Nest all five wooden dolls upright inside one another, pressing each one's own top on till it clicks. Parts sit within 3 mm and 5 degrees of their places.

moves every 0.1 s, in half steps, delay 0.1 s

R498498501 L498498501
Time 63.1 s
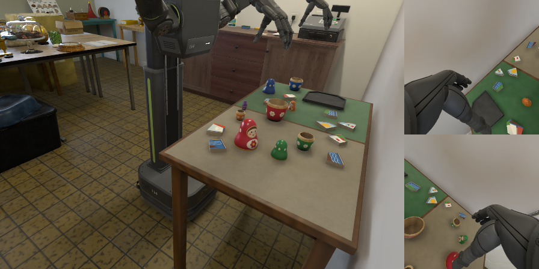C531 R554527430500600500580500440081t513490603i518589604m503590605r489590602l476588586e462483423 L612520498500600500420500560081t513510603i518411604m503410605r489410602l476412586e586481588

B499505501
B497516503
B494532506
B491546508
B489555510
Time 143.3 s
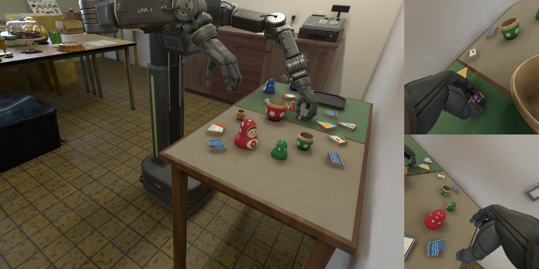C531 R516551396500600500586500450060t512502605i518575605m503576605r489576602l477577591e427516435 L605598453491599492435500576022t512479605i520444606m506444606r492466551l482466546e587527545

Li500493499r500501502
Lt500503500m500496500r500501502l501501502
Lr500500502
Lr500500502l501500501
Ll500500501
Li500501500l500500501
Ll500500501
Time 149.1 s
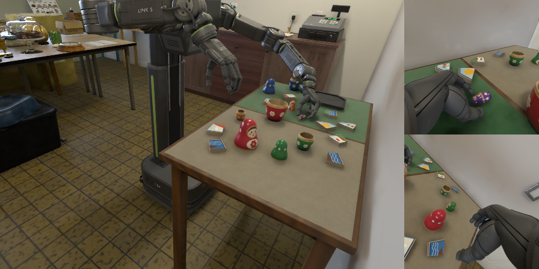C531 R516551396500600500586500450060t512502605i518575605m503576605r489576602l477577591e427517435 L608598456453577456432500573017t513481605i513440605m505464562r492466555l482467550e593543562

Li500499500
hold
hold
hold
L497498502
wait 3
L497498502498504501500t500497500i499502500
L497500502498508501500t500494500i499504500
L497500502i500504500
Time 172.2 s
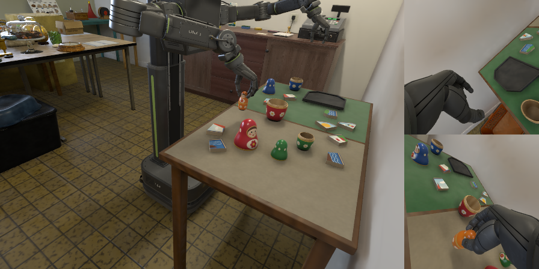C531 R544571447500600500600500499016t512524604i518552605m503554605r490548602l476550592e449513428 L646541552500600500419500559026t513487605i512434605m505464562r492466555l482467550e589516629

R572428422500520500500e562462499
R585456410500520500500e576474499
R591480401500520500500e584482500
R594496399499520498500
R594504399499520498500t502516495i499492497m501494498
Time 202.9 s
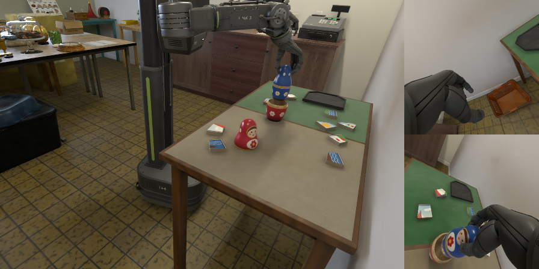C531 R577554453500600500594500533036t512514605i517561605m504564605r490558602l477559592e483516428 L630541610500600500404500529026t513487605i512434605m505464562r492466555l482467550e551516664

hold
R499522503
R499548504t502523494m500492498
R499574504
R499586503
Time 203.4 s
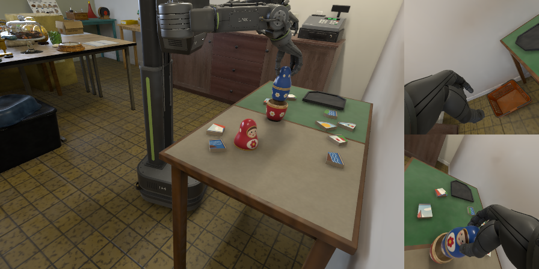C531 R577558454500600500594500533036t512514605i518561605m503564605r490558602l477559592e483517428 L630541610500600499404500529026t513487605i512434605m505464562r492466555l482467550e551516664

R498584501
R496576501
R496556501
R498536501
R498518501
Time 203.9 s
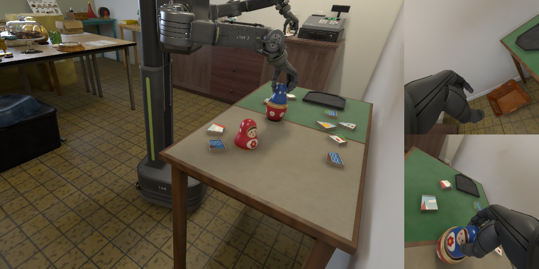C531 R577573454500600500594500533036t513514604i518562605m503564605r490558602l477559592e483522428 L630541610500600500404500529026t513487605i512434605m505464562r492466555l482467550e551516664

hold
hold
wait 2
R498502501t501512498i499494499m500496499r500499500
Rt499500500i500499500m500499500r500500501
Rt500499500i500501500m500501500r500501500l500501500
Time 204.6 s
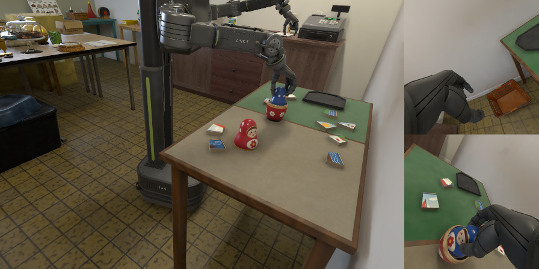C531 R577574454500600500594500533037t513514604i517562605m503564605r489558603l477559592e483522428 L630541610500600499404500529026t513487605i512434605m505464562r492466555l482467550e551516664

R497496499t500499500i500502500m500502500r500502500l500502500
R497474499t500499500i500503500m500503500r500503499l500503500
R494448495499502498500t500498500i500503500m500503500r500503500l500504500
R479430473499512498500t500492500i500508500m500508500r500512500l500513500
R458428446500524500500t500488500i500513500m500512500r500515500l500518498
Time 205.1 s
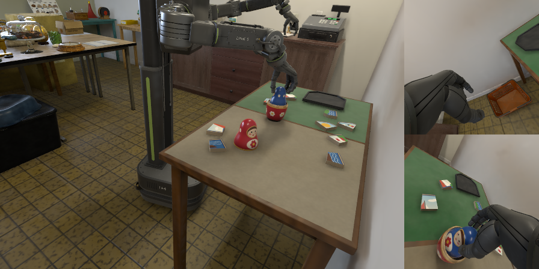C531 R576569453500600500595500531045t513510605i518567605m503569605r489563603l477565592e482521428 L630541610500600500404500529026t513487605i512434605m505464562r492466555l482467550e551516664

R436446415500534500500t500485500i500517500m500516500r500517500l500519496
R422468396500540500500t500487500i500512501m500513500r500516499l500513495
R414488384500544500500i500508500r500512499
R411500381500544500500i500503500
R410506379500544500500
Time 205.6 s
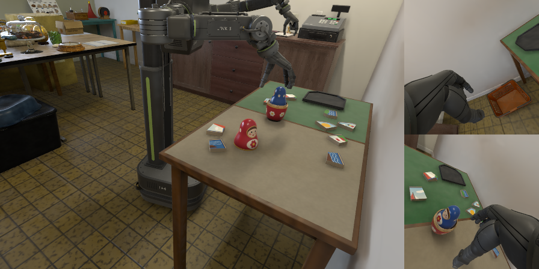C531 R563562434501600500600499506079t513493604i518584606m503586606r489585602l477583589e465520428 L630541610500600499404500529026t513487605i512434605m505464562r492466555l482467550e551516664

R410510379500544500500
R411514381500544500500
R412522385500544500500
R423540400500540500500
R438552421498536501500
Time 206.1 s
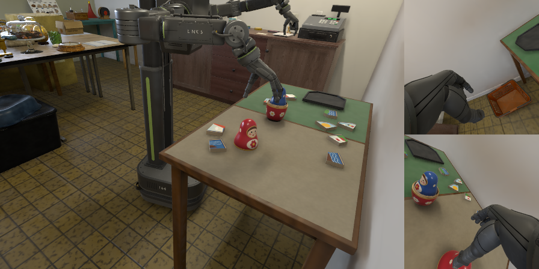C531 R546566411501600501597499477080t513493604i518585606m503586606r489586602l477583589e450521430 L630541610500600499404500529026t513487605i512434605m505464562r492466555l482467550e551516664

R461544449498524501500
R480526475
hold
hold
hold
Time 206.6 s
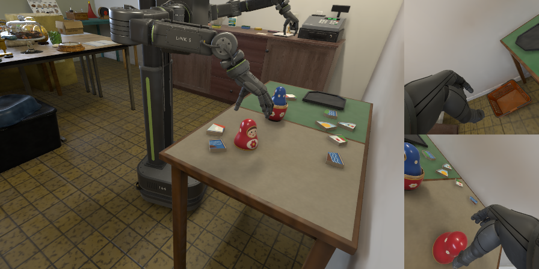C531 R541572405501600500594499467080t513493604i518585606m503586606r489586602l477583589e447521431 L630541610500600500404500529026t513487605i512434605m505464562r492466555l482467550e551516664

hold
R498528501t500506500i500497500m500496500r500494500l500497501
R498558501
R498580501m500496500r500494500
R498582501t500503500i500497500m500496500
R498558501500500500500t500501500i500498500m501500500
